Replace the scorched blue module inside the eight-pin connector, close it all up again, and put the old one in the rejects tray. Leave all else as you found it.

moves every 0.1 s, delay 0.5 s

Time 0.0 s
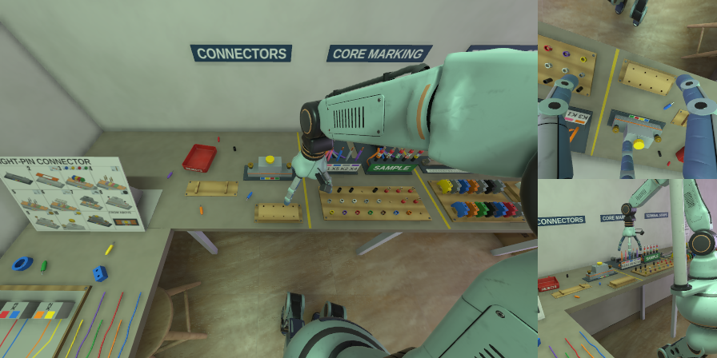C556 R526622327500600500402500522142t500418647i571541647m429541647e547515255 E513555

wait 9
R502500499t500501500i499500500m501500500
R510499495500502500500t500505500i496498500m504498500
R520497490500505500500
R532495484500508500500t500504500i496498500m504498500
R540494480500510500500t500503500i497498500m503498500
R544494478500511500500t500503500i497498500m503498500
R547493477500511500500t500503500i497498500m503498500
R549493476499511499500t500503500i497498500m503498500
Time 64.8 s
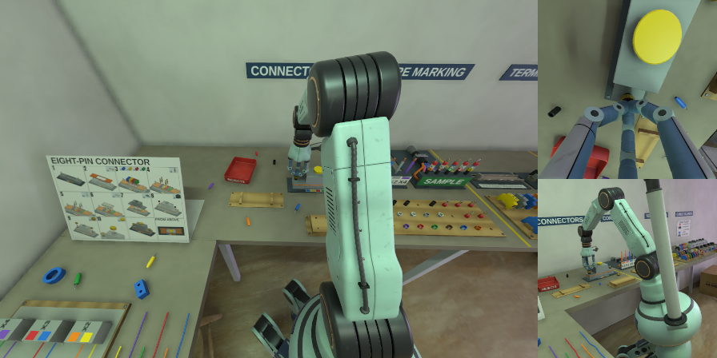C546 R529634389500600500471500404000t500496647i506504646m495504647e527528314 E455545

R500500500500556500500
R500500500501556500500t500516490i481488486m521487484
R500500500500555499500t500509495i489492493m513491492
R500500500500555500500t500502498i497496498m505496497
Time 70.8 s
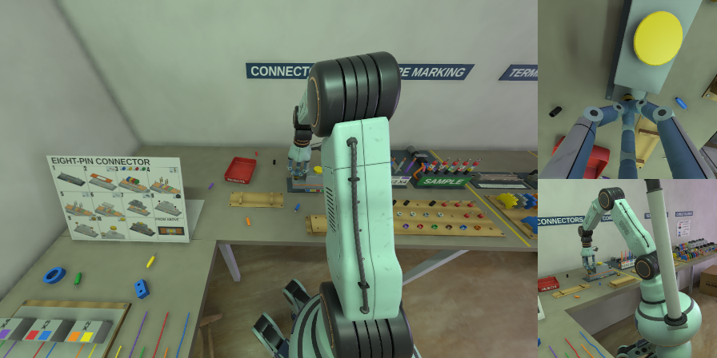C546 R529634390500600501473501404000t500495646i506504646m496504646e527528315 E455545

R500500500500554500500
R500500500500556500500
R500500500500555500500
R500500500500555499500
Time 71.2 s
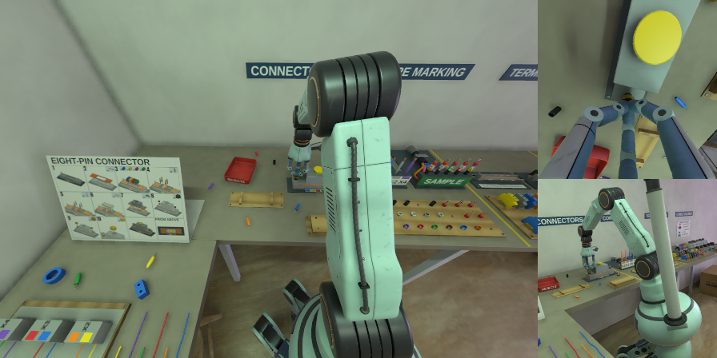C546 R529634389500600500471500404000t500495646i506504646m496504647e527528314 E455545

R500500500500556499500
R500500500500556500500t500517490i480488486m521486484
R500500500501556500500t500509495i488493493m512491492
R500500500500555500500t500503498i496498498m504496497
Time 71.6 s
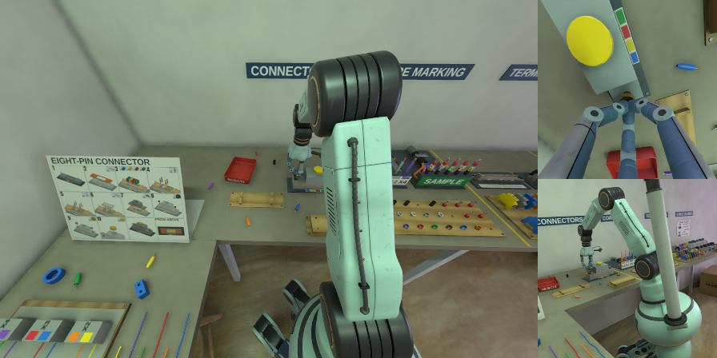C546 R529633389500600500415500448000t500495646i506504646m496505647e527527314 E455545

R500500500500555500500t500503498i496498498m504497497
R500500500500556499500t500503498
R500500500500555499500
R500500500500556500500
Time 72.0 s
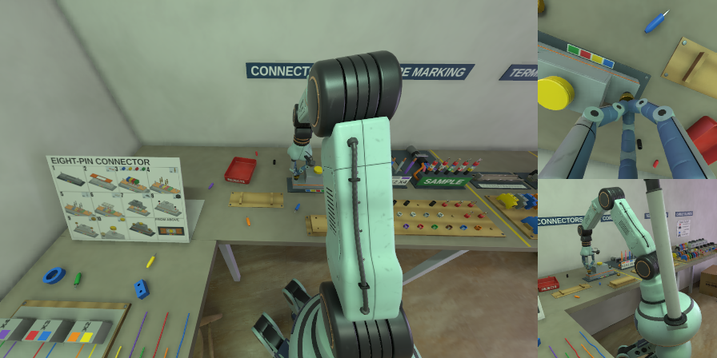C546 R529633389500600500404500528000t500495647i506504646m496505647e527527314 E455545

R500500500501555500500
R500500500501556500500
R500500500500556500500
R500500500500556500500
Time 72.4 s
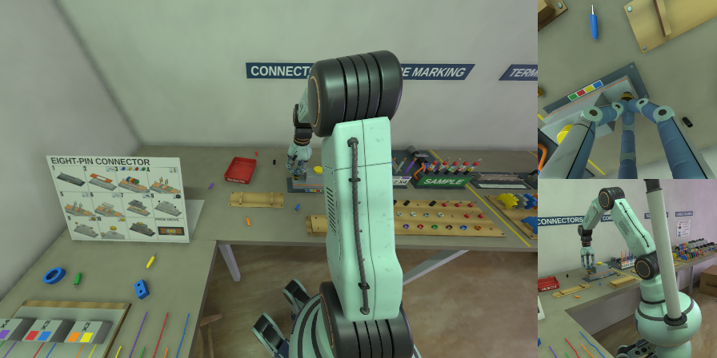C546 R529633389500600500455500589000t500494647i507504647m494505647e527527314 E455545

R500501500500555500500
R500500500500555500500
R500500500500556499500
R500500500500556499500
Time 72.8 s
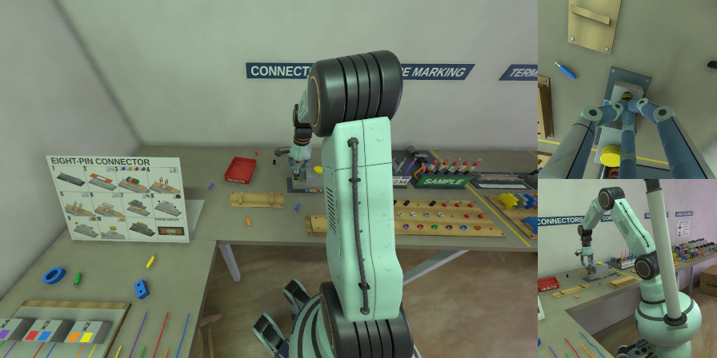C546 R529633389500600500546500589000t500493647i507504647m494505647e527527314 E455545

R500500500501555500500
R500500500501556500500
R500500500500556500500
R500500500500555500500
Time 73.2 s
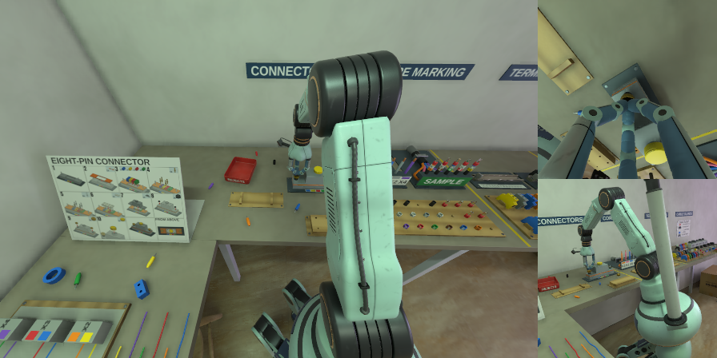C546 R529633389500600500597500526000t500493647i507504647m494505647e527527314 E455545

R500500500500555499500
R500501500500552499500
R500507500500533500500
R500512500500508500500m505497497
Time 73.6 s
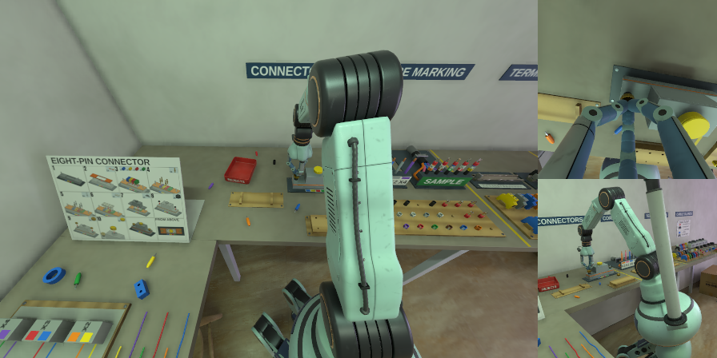C546 R529633389500600500584500445000t500493647i507504647m494505647e527527314 E455545

R500509500500479500500
R500509500499456500500t500511493i487492491m514491491
R500509500499446500500t500518488i478487483m523486482
R500509499499443500500t500522486i474485479m527484478
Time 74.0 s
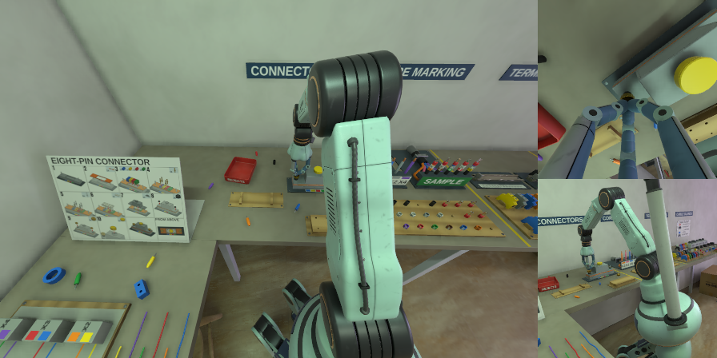C546 R529633389500600500523500403000t500493647i507504647m494505647e527528314 E455545

R500508499499443500500i475485480m527484479
R500508499499443500500
R501508500499442500500
R501508500499443500500
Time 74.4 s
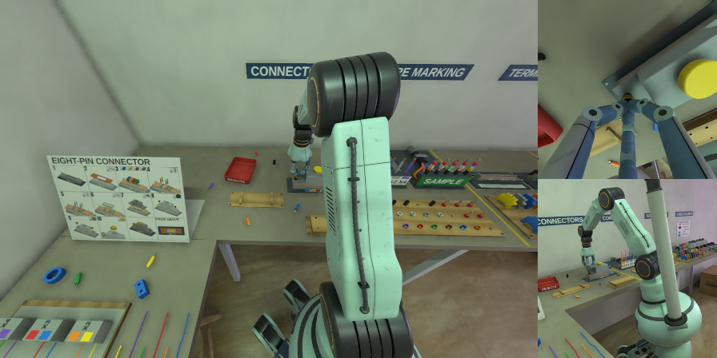C546 R529634390500600500549500413000t500494646i507505646m494505646e527528315 E455545

R501508500499443500500t500521487i475485480m527483479
R501508500499443500500
R501508500499443500500
R500508500499443500500t500522487
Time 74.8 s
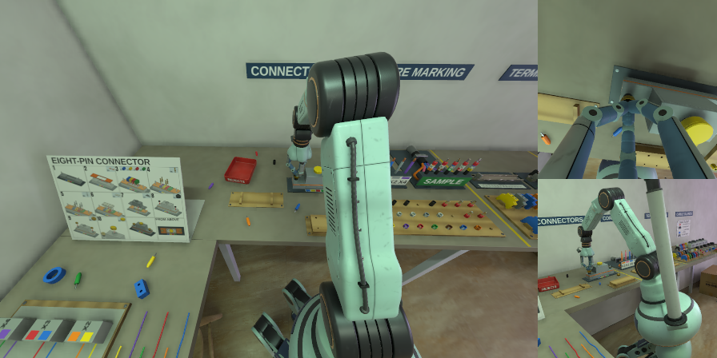C546 R529634390500600500599500488000t500495645i506504645m495504646e527528315 E455545

R500509501499443501500
R500509501499442501500
R500509501500443500500
R500509501500443500500
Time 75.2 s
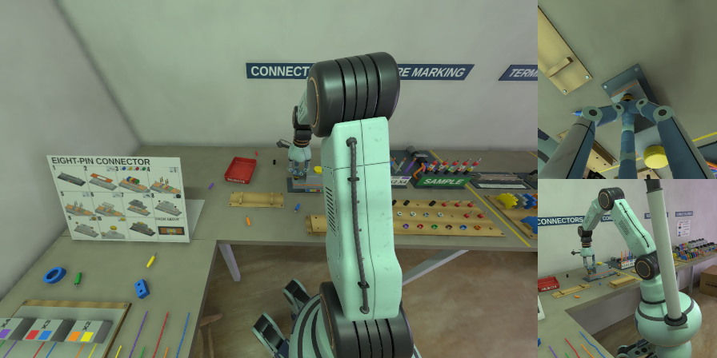C546 R529634390500600500582500557000t500495646i506504645m495504646e527528315 E455545

R500509501499443500500
R500509501499443500500
R499509501500444501500
R499509501500443501500
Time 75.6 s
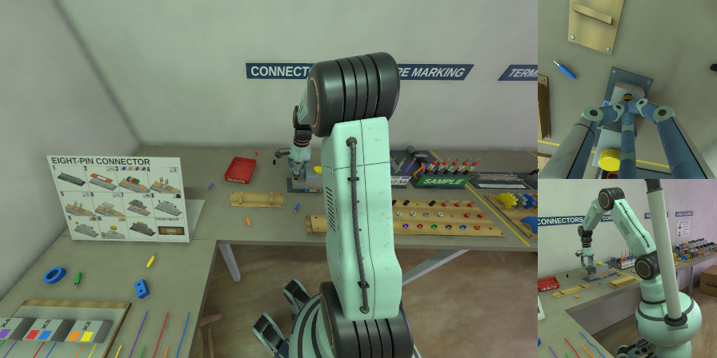C546 R529634390500600500513500599000t500495646i506504646m495504646e527528315 E455545

R499509501499442500500
R499509501499443500500
R499509501499443500500
R498509500499443501500
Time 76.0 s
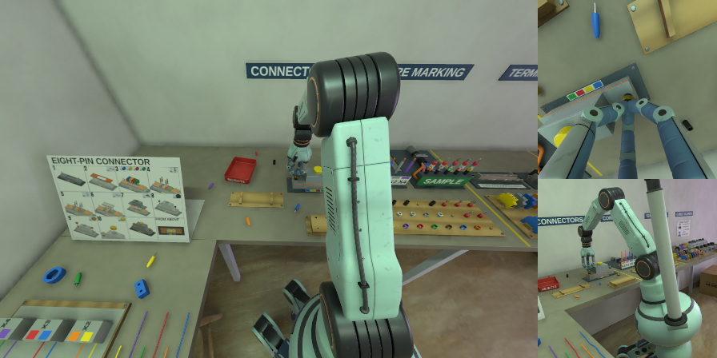C546 R529634389501600500436500577000t500495646i506504646m495504646e527528315 E455545

R498509500499443501500
R499509500499443501500
R498509500499442500500
R498509499499447500500
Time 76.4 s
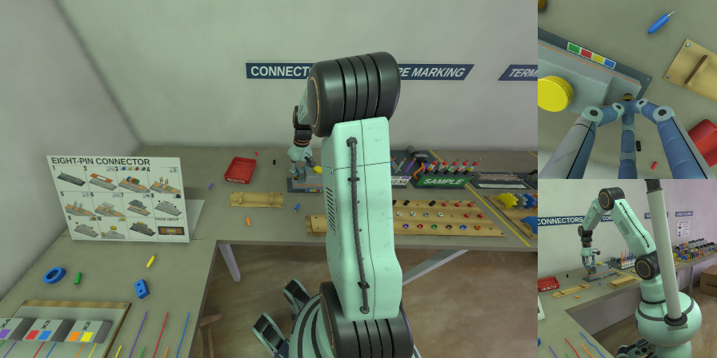C546 R529634390500600500400500494000t500495646i506504646m496504646e527528315 E455545

R499509499499466500500
R499509499499487501500
hold
R499509499499499500500
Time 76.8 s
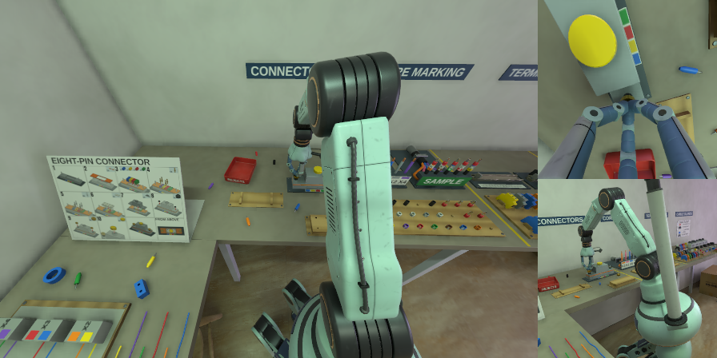C546 R529634390500600500430500429000t500496646i506504646m496504646e527528315 E455545

hold
hold
R499502499
R499496499499503500500
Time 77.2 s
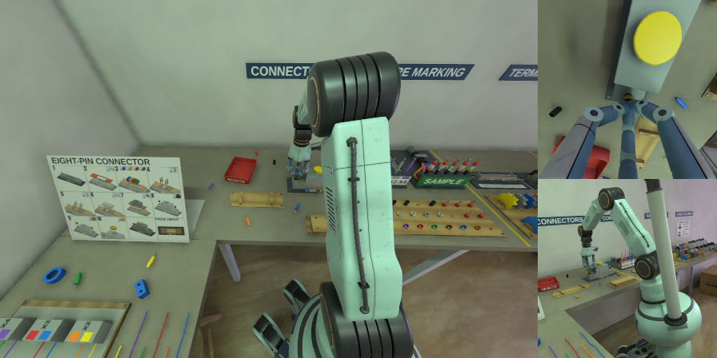C546 R529634390500600501473501404000t500496646i506504646m496504646e527528315 E455545

R499495499500522500500i474485480
R500497500500543500500
R500500500500554500500
R500500500500555500500
